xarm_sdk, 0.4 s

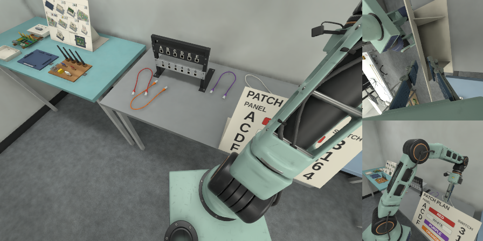R 281 -313 290, -44 21 -87, 79 -37 -49, 30. Base. Camera -12 131 642, 53 -3 -85, -6 -100 0
arm.set_servo_cartesian([281.4, -312.5, 290.0, -150.9, -0.2, 65.2])
arm.set_gripper_position(185)
base.move(0.0, 0.0, 0.0)

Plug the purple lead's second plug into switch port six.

arm.set_servo_cartesian([362.3, -270.3, 255.3, -156.2, -5.4, 82.0])
base.move(0.1, 0.2, 0.0)
